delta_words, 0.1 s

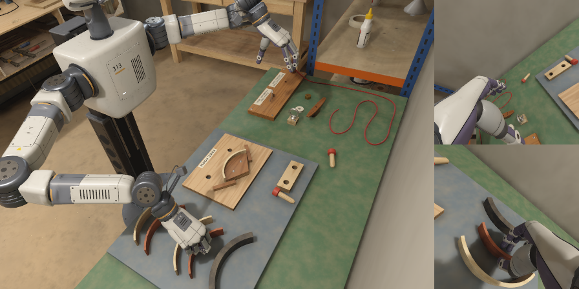R -134 777 405, 0 100 1, 82 0 -57, 18, tips 15 31 124, 24 64 125, 6 63 125, -10 40 66, -21 39 60. L 136 533 891, 0 100 0, -84 0 54, 96, tips 15 12 123, 21 -106 124, 4 -106 125, -13 -107 122, -28 -104 102. Base. Camera 831, -7 70 71, 99 10 0

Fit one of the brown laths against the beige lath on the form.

R down 10 tipaway 0 close 7t500503500i500496500m500496500r500500501l500500500 B500500500
